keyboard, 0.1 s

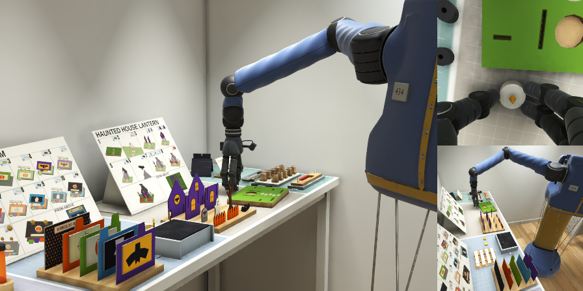R 52 534 2342, 1 100 0, -35 1 -94, 29, tips 0 -25 176, 15 27 178, -15 26 178. Base. Camera 551, 0 17 99, 100 0 0

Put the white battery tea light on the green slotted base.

> d1 r9 s1 i1 q1 x15 index 0 -1 0 middle 0 -1 -1
